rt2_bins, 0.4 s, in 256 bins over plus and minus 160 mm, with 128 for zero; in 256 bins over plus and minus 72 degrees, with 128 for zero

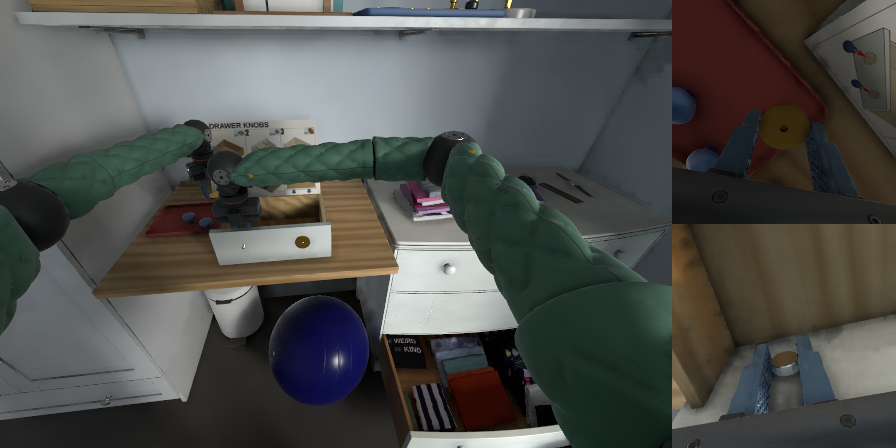R 778 66 68, 0 0 -100, -15 -99 0, 22. L 1074 174 72, 0 0 -100, 44 -90 0, 40. Base. Camera 153 -23 534, 78 -22 -58, -27 -96 0

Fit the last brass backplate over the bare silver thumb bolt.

0 128 128 128 128 128 128 255 127 127 129 128 128 128 182 128 128 128
